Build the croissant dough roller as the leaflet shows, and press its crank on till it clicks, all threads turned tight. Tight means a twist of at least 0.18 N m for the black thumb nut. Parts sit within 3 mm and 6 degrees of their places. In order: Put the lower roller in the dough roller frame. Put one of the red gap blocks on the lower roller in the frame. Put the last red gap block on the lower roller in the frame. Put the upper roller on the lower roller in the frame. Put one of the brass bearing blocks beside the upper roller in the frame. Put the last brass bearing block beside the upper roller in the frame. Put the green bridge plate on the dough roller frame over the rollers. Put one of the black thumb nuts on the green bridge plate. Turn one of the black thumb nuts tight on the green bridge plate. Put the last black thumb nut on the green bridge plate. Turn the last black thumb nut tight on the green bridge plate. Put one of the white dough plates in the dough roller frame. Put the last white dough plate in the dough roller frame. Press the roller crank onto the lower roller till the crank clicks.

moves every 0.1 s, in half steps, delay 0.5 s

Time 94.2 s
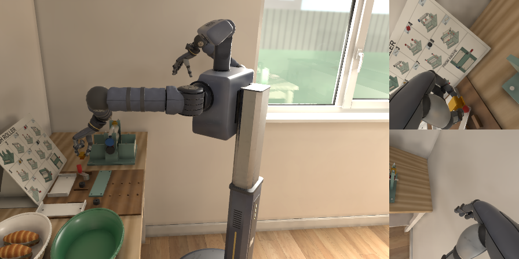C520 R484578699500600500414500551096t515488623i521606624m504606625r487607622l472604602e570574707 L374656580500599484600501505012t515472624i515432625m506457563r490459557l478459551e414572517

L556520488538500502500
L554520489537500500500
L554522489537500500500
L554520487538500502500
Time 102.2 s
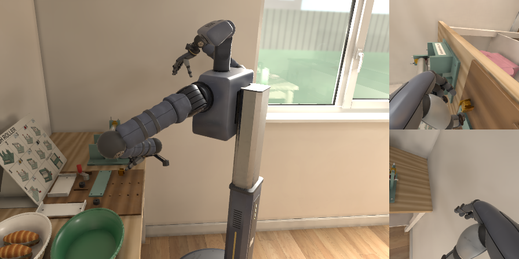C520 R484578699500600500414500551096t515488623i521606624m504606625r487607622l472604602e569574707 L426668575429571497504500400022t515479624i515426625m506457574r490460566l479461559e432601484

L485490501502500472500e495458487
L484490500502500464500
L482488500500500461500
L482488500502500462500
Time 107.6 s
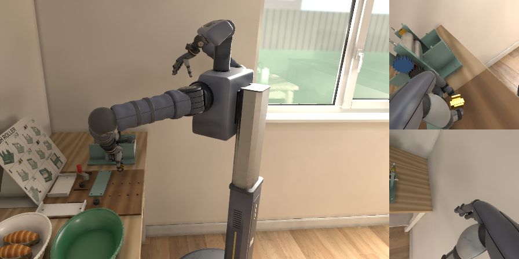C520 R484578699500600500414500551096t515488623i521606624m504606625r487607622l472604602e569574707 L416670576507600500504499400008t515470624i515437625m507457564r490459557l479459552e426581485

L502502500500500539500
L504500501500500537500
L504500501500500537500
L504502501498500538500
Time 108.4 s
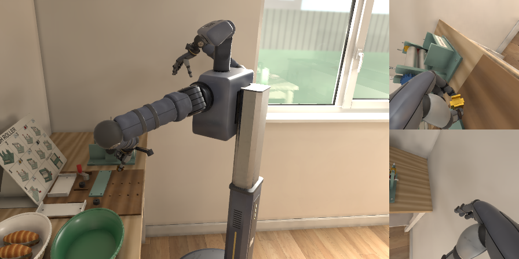C520 R484578699500600500414500551096t515488623i521606624m504606625r487607622l472604602e569574707 L416670576452588498503500400009t515470624i515437625m507455563r490457556l478458551e431593481

L502526500500500518500e500526518
L502524500498502516500
L502518500500502510500
L500508500499500504500
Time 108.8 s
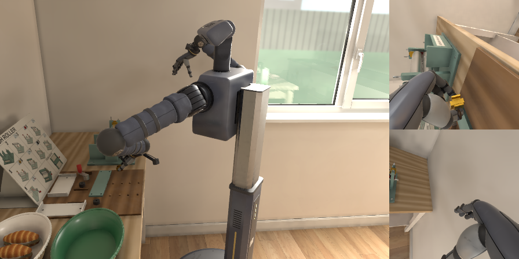C520 R484578699500600500414500551096t515488623i521606624m504606625r487607622l472604602e569574707 L416670576431572497504500400009t515470624i515437625m507455563r490457556l478458551e432601483

L500500500
hold
hold
hold
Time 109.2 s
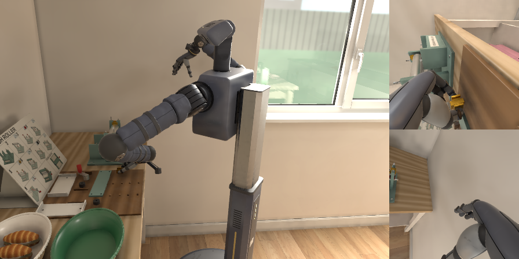C520 R484578699500600500414500551096t515488623i521606624m504606625r487607622l472604602e569574707 L416675577422562497503500400009t515470624i515437625m507455563r490457556l478458551e433606486

Lt501486496i502513496
Lt500496499i500504499
Lt500501500i500499500
Lt500502500i500498500
Lt500503500i500497500
Lt500504500i500496500r500500501
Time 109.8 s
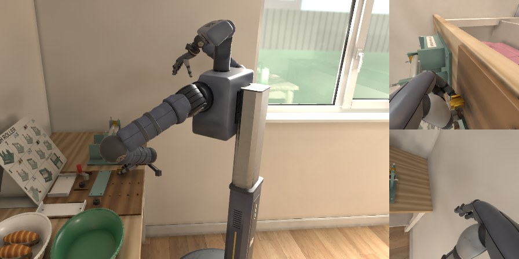C520 R484578699500600500414500551096t515488623i521606624m504606625r487607622l472604602e569574707 L416676577421561497503500400009t515470624i515437625m507455563r490457556l478458551e433606486

Lt500507500i500493500m500501505r500503503l501502503
Lm500502507r500502506l501502506
Lm500502508r500501504
Lm500500506r500500503l500500502
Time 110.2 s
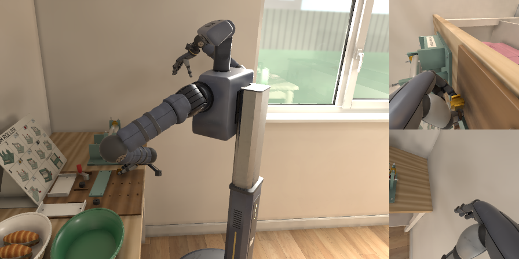C520 R484578699500600500414500551096t515488623i521606624m504606625r487607622l472604602e569574707 L416675577421561497503500400013t515473624i515434625m507455563r490457556l478458551e433606486

Lr500500502l500500502
Lr500500502
Lm499500501r500500502
Lr500500502l500500502
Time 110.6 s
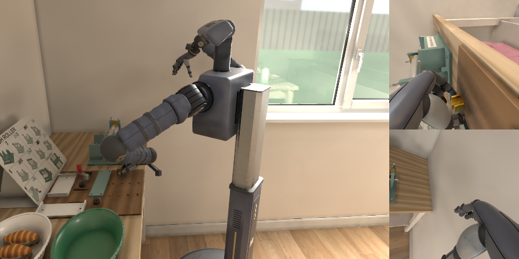C520 R484578699500600500414500551096t515488623i521606624m504606625r487607622l472604602e569574707 L416675577421561497503500400021t515479624i515427625m507457570r490460561l479460556e433606486

L502496498m500500501r500500502
L515488499r500500502
L524478501500500498500
L524474501500500490500
L518472500502498482500
L512470501501498476500
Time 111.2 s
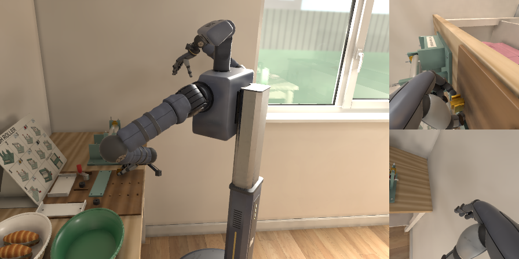C520 R484578699500600500414500551096t515488623i521606624m504606625r487607622l472604602e569574707 L416675577421561497503500400022t515479624i515427625m506456574r490460564l479461558e433606486

L508474502502500474500
L504480501502500480500
L504486499501500488500
hold
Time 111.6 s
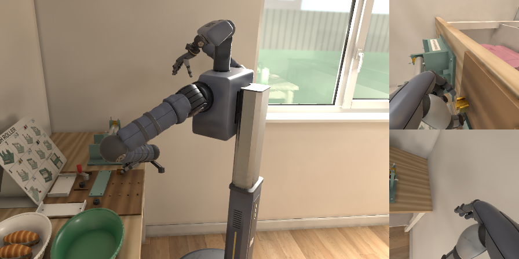C520 R484578699500600500414500551096t515488623i521606624m504606625r487607622l472604602e569574707 L421671577424565497504500400022t515479624i515427625m506456574r490460566l479461560e433604485

hold
hold
Li500499500
Lt500504501i500494501m499500505r500500501
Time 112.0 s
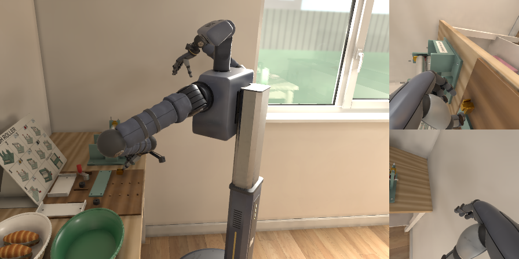C520 R484578699500600500414500551096t515488623i521606624m504606625r487607622l472604602e569574707 L423666577436577498504500400023t515479624i515427625m506456574r490460566l479461560e432598482

Lt500515502i501486502m499498522r500501516l501503507
Lt500525501i502478501m497468545r498488541l501499528
Lt500527498i504478499m497442543r497455552l497473546
Li505483497m499443525r496441537l492443537
Lm501471505r499448513l492445515
Lm501488499r501477500l497465496
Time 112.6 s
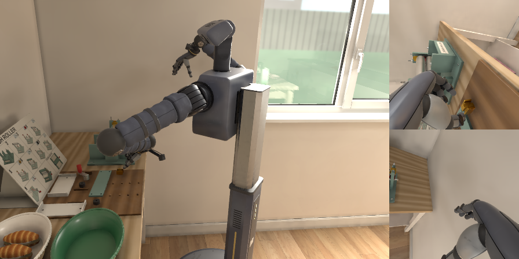C520 R484578699500600500414500551096t515488623i521606624m504606625r487607622l472604602e569574707 L423666577437577498504500400027t515482625i515423626m506457578r490460567l479461560e432598482

Lr501489498l500483493
hold
hold
hold
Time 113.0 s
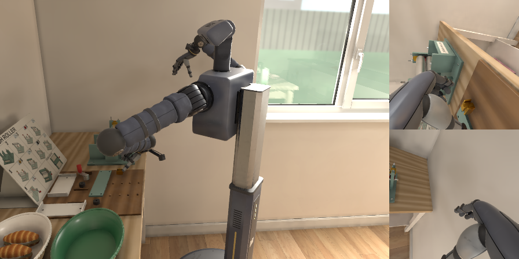C520 R484578699500600500414500551096t515488623i521606624m504606625r487607622l472604602e569574707 L423666577437577498504500400096t515510624i520398625m503400626r487412624l473422610e432598482

Lr500499500
hold
hold
hold
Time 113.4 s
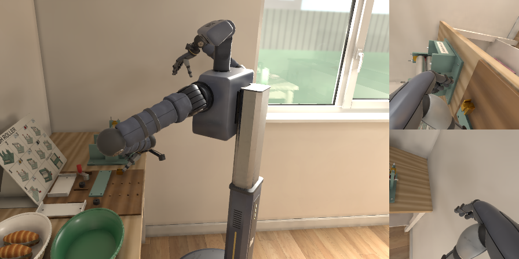C520 R484578699500600500414500551096t515488623i521606624m504606625r487607622l472604602e569574707 L423666577437577498504500400096t515512623i521395625m504394625r487394622l472396602e432598482

L496488499500500492500t500489501i500507501m500507500r500507500l500504502
L490476500500500482500t500484501i500512501m500513500r500512500l500508504
L486472499502500472500t500486501i500510500m500512500r500512500
L484474498501498467500t500488500i500506498m500512500r500512500
L482478498501498466500t500488500i500507499m500512500r500512500l500508503
L484482498502500464500t500488500i500511500m500512500r500512500l500515503
L484486498502500464500t500489500i500513500m500512500r500512500l500519502
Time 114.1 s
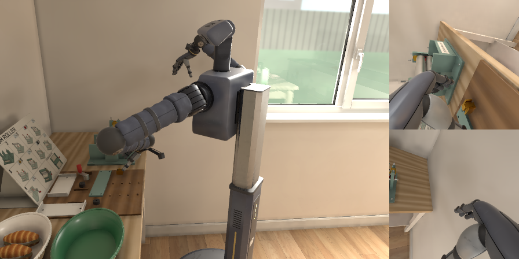C520 R484578699500600500414500551096t515488623i521606624m504606625r487607622l472604602e569574707 L422664577442581497504500400085t515502624i521403627m504401625r487400622l472400604e432595481

L482488498501498466500t500491500i500512500m500512500r500512500l500514501
L482492498501498466500t500501500i500501500m500501500r500505500l500504500
L484496498501498466500t501494499i500503500m500501500r500504500l500502500e490478510
L488504499503500470500t500501500i500501500m500501500
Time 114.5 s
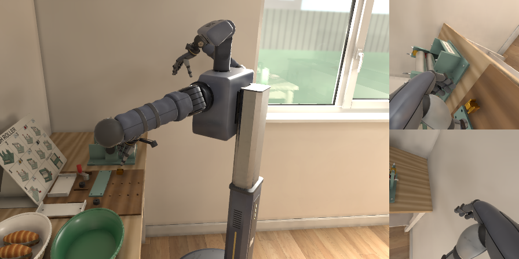C520 R484578699500600500414500551096t515488623i521606624m504606625r487607622l472604602e569574707 L420660576461592498505500400060t515489624i521412625m504415625r487414622l472408608e432589478

L492508500501500478500t501492499i500506500m500504500
L496506499501498488500t499500500i500503500r500501500
Lt500495500i500503500
L502500500500500500500t500502500i500501500m500501500
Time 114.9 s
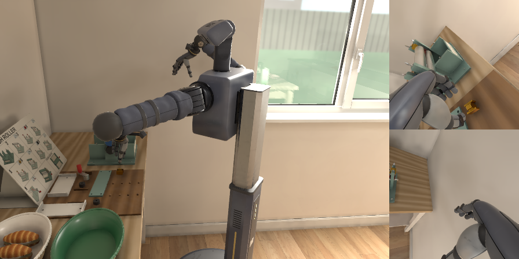C520 R484578699500600500414500551096t515488623i521606624m504606625r487607622l472604602e569574707 L417658576489599499506500400042t515481624i521423625m504423625r487425622l472424609e431582478

hold
L500504500
L500520500500502500500
L502538500
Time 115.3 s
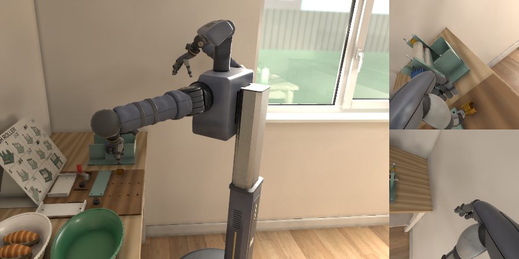C520 R484578699500600500414500551096t515488623i521606624m504606625r487607622l472604602e569574707 L416659576500600500506500400034t515476624i521428625m504427625r488427622l472425609e430581479

L502550500500502500500
L500550500500502500500t500497500i500504500m500504500r500505500l500504500
L500544500500502500500t500496500i500505500m500505500l500505500
L500534500i500505500m500505500r500505500l500505500
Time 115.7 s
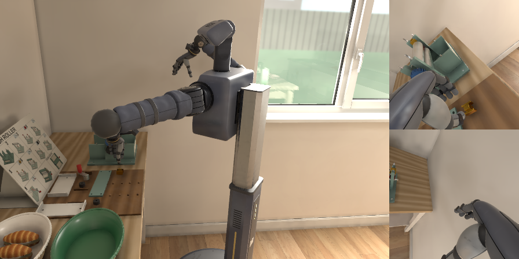C520 R484578699500600500414500551096t515488623i521606624m504606625r487607622l472604602e569574707 L416660576500600500505500400035t515478624i521428625m504428625r488428622l472425609e429582480

L500518500t500497500i500505500m500505500r500505500l501505500
Lt500497500i500505500m500505500r500505500l501505500
Lt500497500i500505500m500505500r500505500l500505500
Lt500497500i500506500m500505500r500505500l500505500
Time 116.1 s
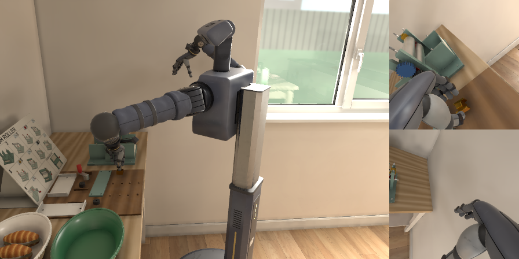C520 R484578699500600500414500551096t515488623i521606624m504606625r487607622l472604602e569574707 L416671576500600500504500400029t515476624i521432625m504431625r488431622l472428609e428586483

L500500500i500503499m500501499r500505500l500506500
Lt501487497i500506498m500502499
L500498500t502478493i500509496m500503498
L500480500t502477493i500511496m500505498
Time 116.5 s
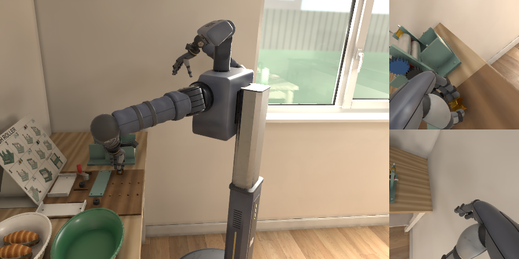C520 R484578699500600500414500551096t515488623i521606624m504606625r487607622l472604602e569574707 L416673576500600500504500400021t515473624i521437626m504437626r488437622l473434609e428587484

L499458504t502478493i499514496m500508497r500502500l500502500
L492438519i499515495
L482422535500498500500e486472515
L476414546
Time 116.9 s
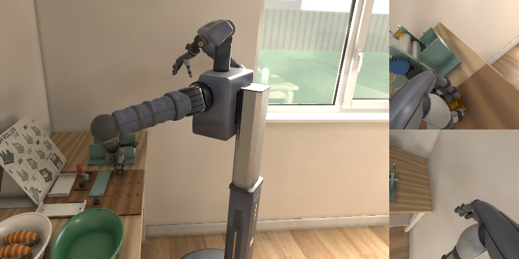C520 R484578699500600500414500551096t515488623i521606624m504606625r487607622l472604602e569574707 L416673576500600500504500400019t515471624i521438626m504437625r488442622l473440609e428587484

L472412551500498500500
L472412551500496500500
L472412551500496500500
L473412549
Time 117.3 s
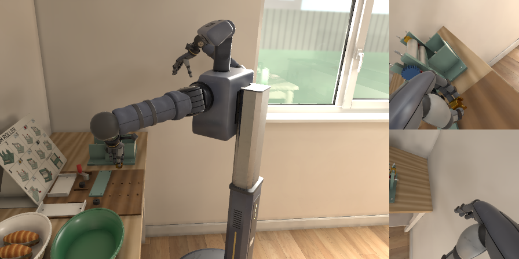C520 R484578699500600500414500551096t515488623i521606624m504606625r487607622l472604602e569574707 L414661580500600500505500400018t516470624i521438626m504437625r488444622l472442609e427583484

L472414551500496500500
L468424561e477468556
L465440566500496502500
L471478555500496502500
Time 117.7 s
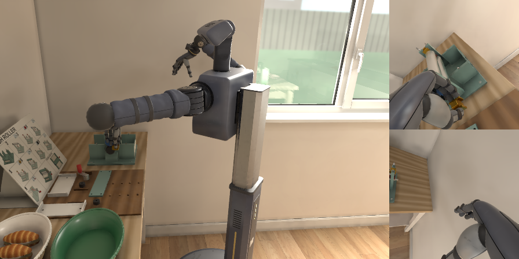C520 R484578699500600500414500551096t515488623i521606624m504606625r487607622l472604602e569574707 L408642591500600500507500400018t516471624i521438626m504437625r488444622l472442609e422577491

L479512538
L488516518
hold
hold
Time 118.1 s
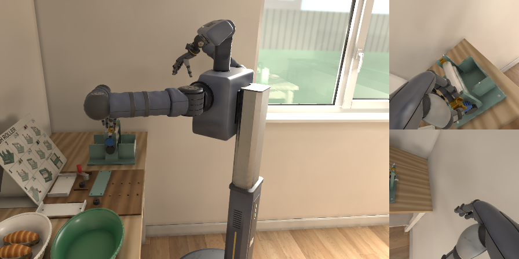C520 R484578699500600500414500551096t515488623i521606624m504606625r487607622l472604602e570574707 L401625604499600500509500400018t516471624i521438626m504437625r488444622l472442609e417571502

hold
L502500500
hold
hold
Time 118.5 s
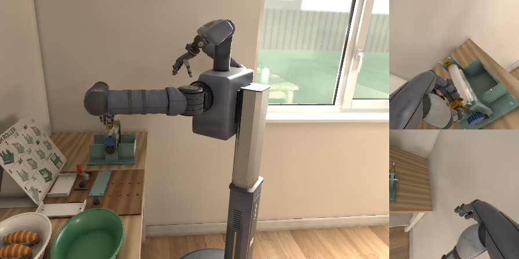C520 R484578699500600500414500551096t515488623i521606624m504606625r487607622l472604602e570574707 L398627610499600500510500401018t516471624i521438626m504437625r488444622l472442609e416572508

L500500500
hold
hold
hold
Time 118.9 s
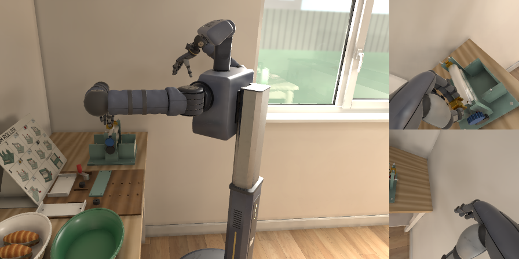C520 R484578699500600500414500551096t515488623i521606624m504606625r487607622l472604602e570574707 L398627610499600500510500401018t516471624i521438626m504437625r488444622l472442609e416572508

L502512502502498500500
L502526502
L500534500
L500536500
L500536500
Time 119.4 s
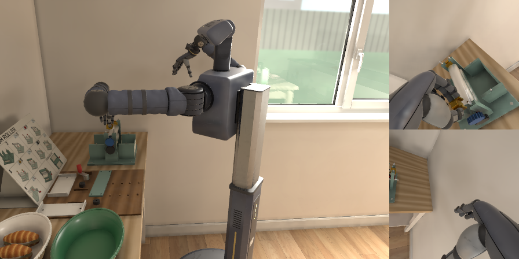C520 R484578699500600500414500551096t515488623i521606624m504606625r487607622l472604602e570574707 L398627610499600500510500401018t516471624i521438626m504437625r488444622l472442609e416572508

L502536498t501484495i499511497m501506498e500508502
L502526500t500494499i500504499m500502499
L502514500t500501500i500499500m500499500r500499500l500499500
L500508498t500502500i500498500m500498500r500498500l500497500
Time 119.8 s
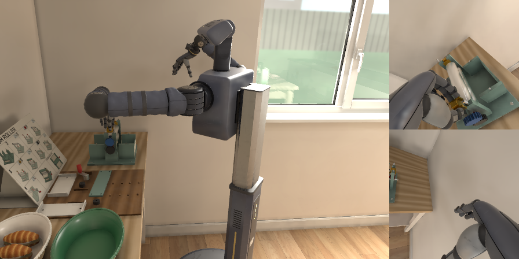C520 R484578699500600500414500551096t515488623i521606624m504606625r487607622l472604602e570574707 L398634610499600501511501401018t515471624i521438626m504437625r488444622l472442609e415575508

L500504498t500502500i500496500m500496500r500497500l500496500
Lt501503500i500496500m500496500r500496500l500495500
Lt500505500i500494500m500494500r500487500l500488500
Lt500503500r500490500l500490500
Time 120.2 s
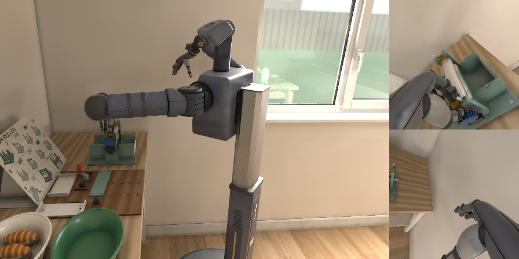C520 R484578699500600500414500551096t515488623i521606624m504606625r487607622l472604602e569574707 L398640610499600501511501401020t515472625i521437626m504437625r487443622l472442609e415577509

Lr500492500l500492500
L500498500
hold
hold
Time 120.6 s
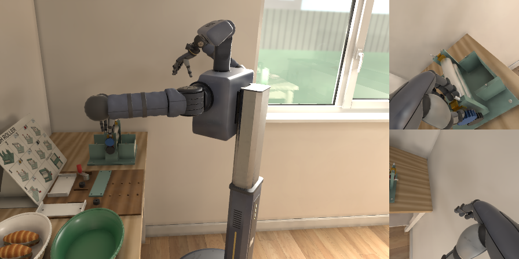C520 R484578699500600500414500551096t515488623i521606624m504606625r487607622l472604602e569574707 L398640610499600501511501401029t515476624i521432626m504431626r487436622l472435609e415577509

hold
L500476498
L499452496500496500500t500503500i500497500m500497500r500497499l500496500
L500438484500486502500t500512500i500488500m500489500r500488499l500489500
L503442470500478500500t500516500i500484500m500484500r500485500l500484500
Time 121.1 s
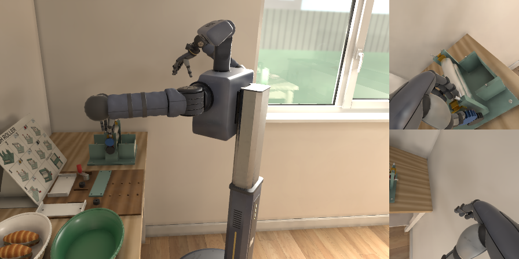C520 R484578699500600500414500551096t515488623i521606624m504606625r487607622l472604602e569574707 L398640610499600501511501401033t515477624i521429626m504429626r487429622l472427609e415577509

L502464462502470500500r500488500
L501492457502466500500
L500512455500464500500
L500520455498464498500e514500466
